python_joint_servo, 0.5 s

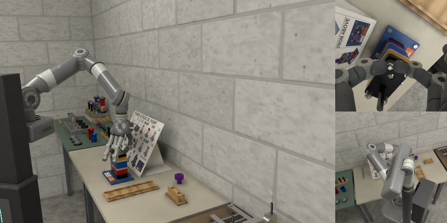R joints 16 62 -70 120 54 71 53, 208 -432 140, 0 0 -100, -95 32 0, 7, tips 0 -18 157, 30 99 175, 0 13 160, -30 102 174. Torso joints 869. Base. Camera -1094 -1045 645, 94 27 -21, 27 -96 -3
arm.servo_j([0.281, 1.085, -1.218, 2.098, 0.936, 1.234, 0.920])
arm.gripper.move(0.007)
arm.move_thumb(0.000, -0.018, 0.157)
arm.move_index(0.030, 0.099, 0.175)
arm.move_middle(0.000, 0.013, 0.160)
arm.move_ring(-0.030, 0.102, 0.174)
torso.move(0.869)
base.move(0.000, 0.000, 0.000)

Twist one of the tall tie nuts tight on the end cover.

arm.servo_j([0.284, 1.085, -1.217, 2.097, 0.937, 1.234, 0.918])
arm.gripper.move(0.024)
arm.move_thumb(0.000, -0.026, 0.157)
arm.move_index(0.030, 0.111, 0.168)
arm.move_middle(0.000, 0.022, 0.160)
arm.move_ring(-0.030, 0.115, 0.165)
